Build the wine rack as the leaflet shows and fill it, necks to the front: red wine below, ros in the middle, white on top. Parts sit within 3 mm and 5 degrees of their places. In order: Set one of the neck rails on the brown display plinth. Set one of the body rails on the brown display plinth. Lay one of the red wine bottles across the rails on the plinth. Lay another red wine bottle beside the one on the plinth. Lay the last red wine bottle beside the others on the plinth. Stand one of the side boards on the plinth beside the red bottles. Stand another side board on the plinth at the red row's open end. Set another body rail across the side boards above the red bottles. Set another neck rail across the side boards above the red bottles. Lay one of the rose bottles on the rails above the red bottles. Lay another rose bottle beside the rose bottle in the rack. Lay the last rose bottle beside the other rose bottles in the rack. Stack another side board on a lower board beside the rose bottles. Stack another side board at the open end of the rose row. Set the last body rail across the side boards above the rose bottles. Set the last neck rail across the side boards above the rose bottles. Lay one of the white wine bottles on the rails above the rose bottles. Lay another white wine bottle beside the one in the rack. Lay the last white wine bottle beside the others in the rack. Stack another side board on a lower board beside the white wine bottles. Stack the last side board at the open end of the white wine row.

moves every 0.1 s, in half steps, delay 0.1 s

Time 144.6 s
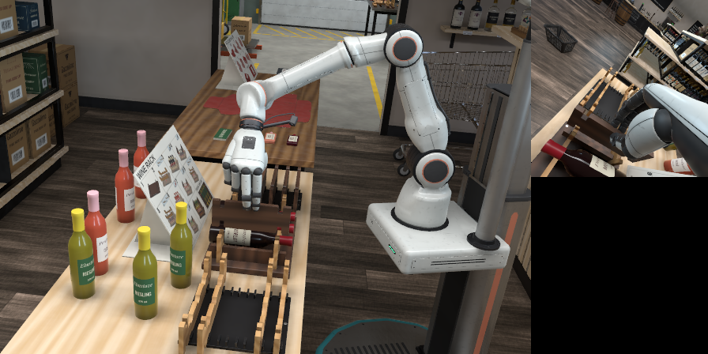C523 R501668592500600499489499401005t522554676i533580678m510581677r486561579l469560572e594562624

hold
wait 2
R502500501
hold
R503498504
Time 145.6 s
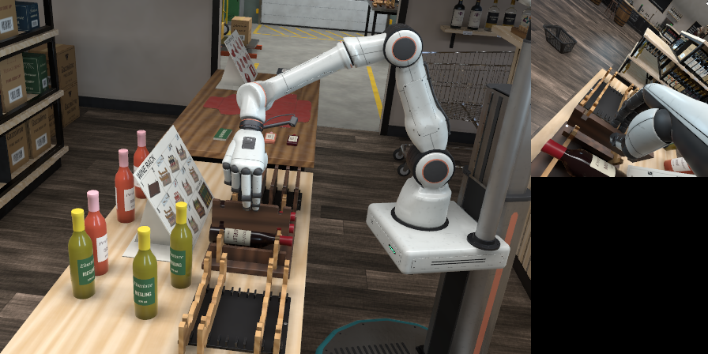C523 R501668592500600498489498401005t522554676i533580678m510581677r486561579l469560572e594562625

R497530501
R500524500
R504522500
R504522502
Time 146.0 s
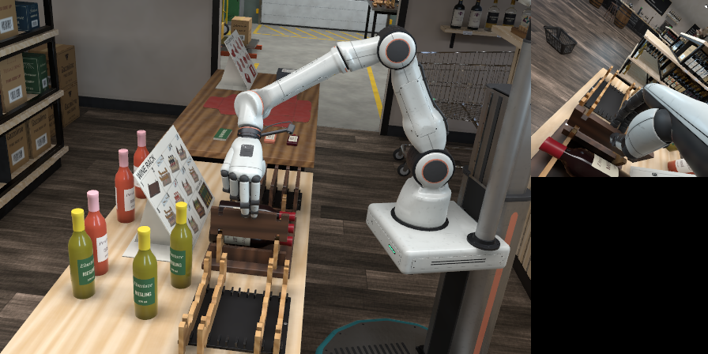C523 R500674592501600496490496401005t522554676i533580678m510581677r486561579l469560572e590563625

R501524503
R502524501
R502522501
R502520501
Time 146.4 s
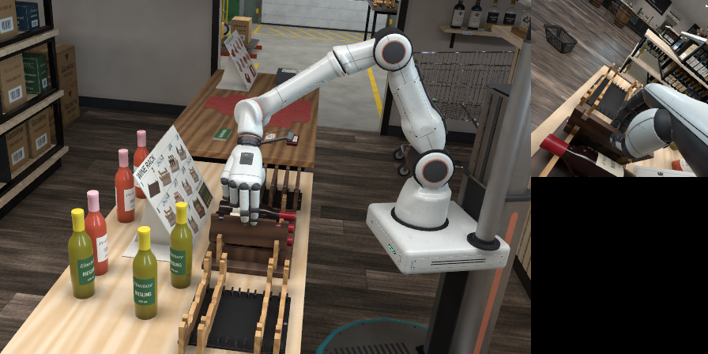C523 R501680592501600496490496401005t522554676i533580678m510581677r486561579l469560572e587565625

hold
hold
hold
R502502501t503528488i497485494m498485493
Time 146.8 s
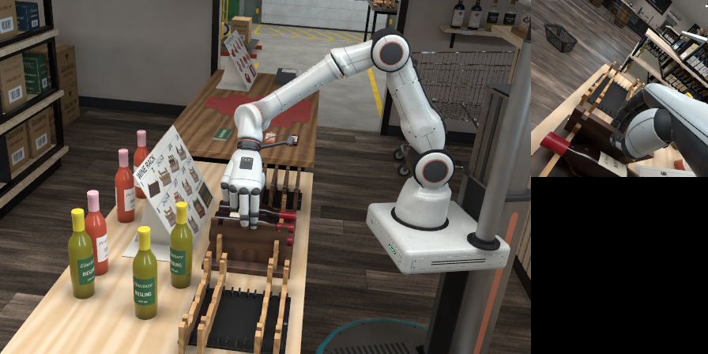C523 R501683592500600496490496401006t522554676i533580678m510581677r486561579l469560572e586565625

Rt501510497i499495498m499495498
Rt500499500i500501500m500501500
Rt500499500
Rt500499500i500502500m500502500
Rt500498500i500502500m500502500
Rt500495500i500506500m500506500r500499502l500499502
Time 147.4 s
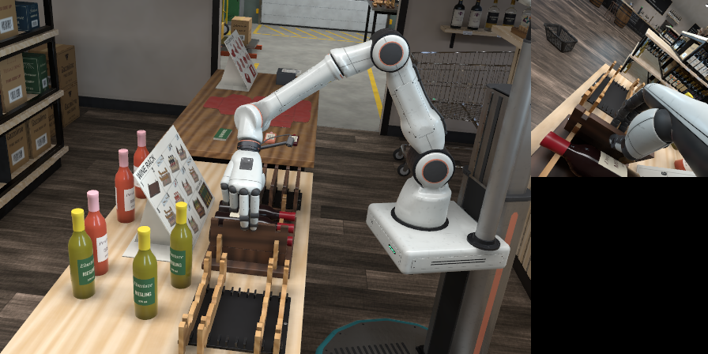C523 R501683592500600496490496401011t522551676i533583678m510583678r486561579l469560572e586565625

Rt500493500r500500505l500500504
Rt500495500i500503500m499503500r500499506l500498505
Rr500499504l501497508
R502494501r500496506
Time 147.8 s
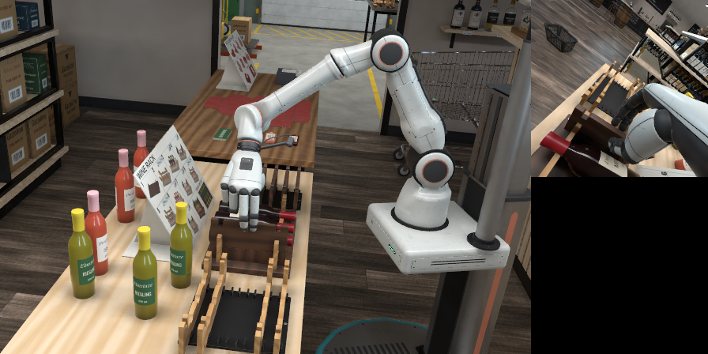C523 R501683592500600496490496401022t521545676i533588678m510588678r486560585l468558577e586565625

R502480501t500500501r500498507l501500504
R502464501t500501501i500499500m500499500r500498507l501499504
R503454508500504500500t500503500m500498500r500500503l501499502
R501454519500508500500t500501500m500499500r500500502l501499502
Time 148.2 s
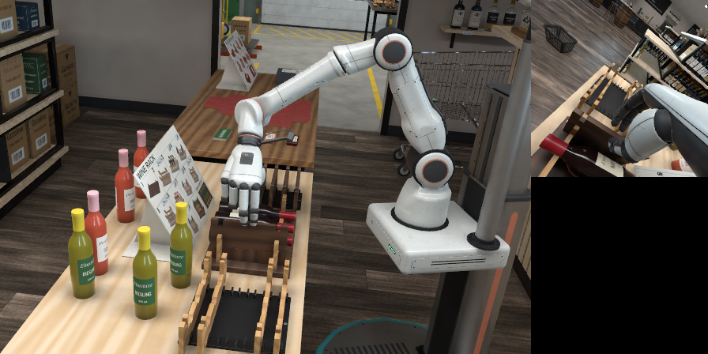C523 R500678592500600496490496401021t522545677i533587678m509588678r486557593l469556584e588564625

R497464548500520500500
R495478579499532497500
R497490602499542497500
R496500615501546498500
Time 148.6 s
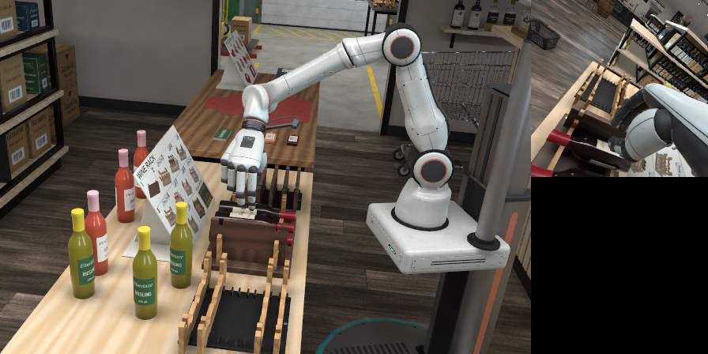C523 R499672606500600496471496404020t522546677i533587678m509587678r486557594l470555585e594562628

R496506620504548497500
R494508623505548496500
R494508621505546498500
R495510622505546498500
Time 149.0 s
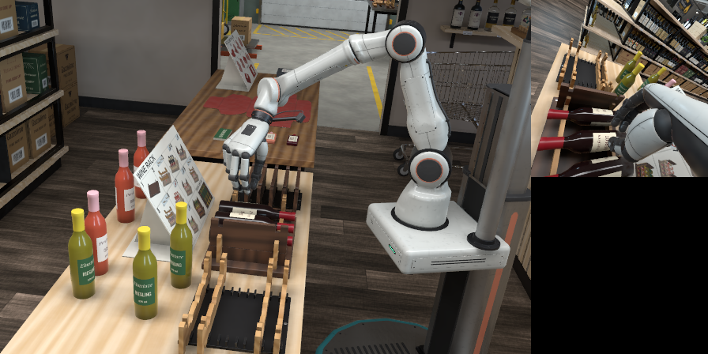C523 R498673632501600496438498421020t522546677i533587678m509587678r486557594l470555585e599560633

R500512622505548498500
R501512620506548501500
R503510621506546501500
R504508622506546501500
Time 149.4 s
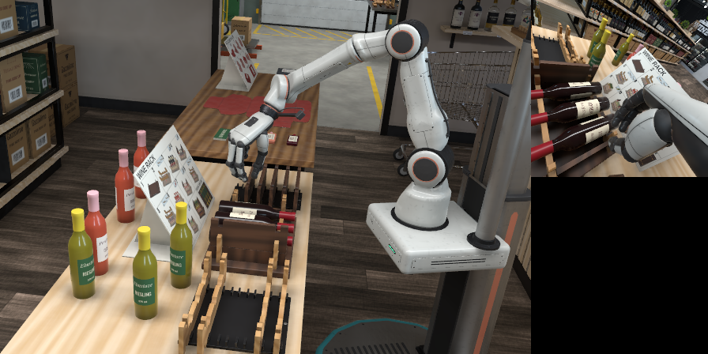C523 R498676659501600497414499449020t522546677i533587678m509587678r486557594l470555585e601560638

R504510622506546501500
R505510620504546502500
R506512618505546503500
R506512614506546501500
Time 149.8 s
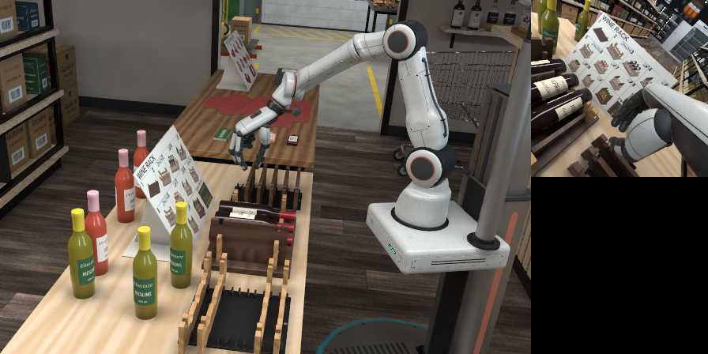C523 R499678686500600497402500482020t522546677i533587678m509587678r486557594l470555585e601561644

R507514596506540501500
R505520573505532503500
R504526540505518503500
R502530514
